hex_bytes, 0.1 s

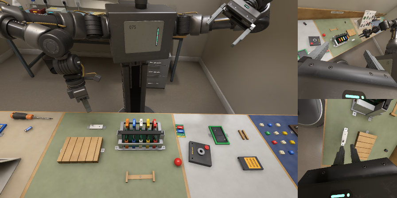R -243 494 413, 17 97 -17, 48 -23 -85, 19. L 278 167 526, -66 58 -47, -72 -33 61, 110. Base. Camera 639, 5 71 70, 100 -7 0

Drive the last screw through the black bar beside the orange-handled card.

7E17A38F675480574AD33800800800800800800000800800800
